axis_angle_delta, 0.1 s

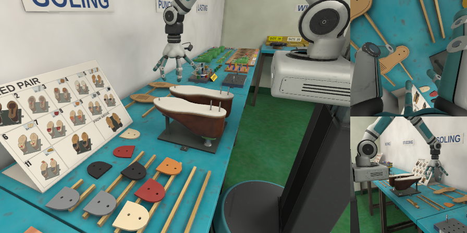R 572 -36 950, 0 1 -100, -14 99 1, 96, tips 0 -57 147, 113 -36 129, 33 45 147, -33 46 147, -113 -37 129. Base. Camera 208 773 1209, 36 -80 -48, -91 -40 -1

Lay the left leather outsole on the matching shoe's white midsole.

position: 3.1 -4.7 -1.9; rotation: -0.77 -0.64 -0.08 0.5; gripper: 9.7; thumb: 0.0 0.0 0.0; index: 0.0 0.0 0.0; middle: 0.0 0.0 0.0; ring: 0.0 0.0 0.0; little: 0.1 0.0 0.1
base: 0.0 0.0 0.0
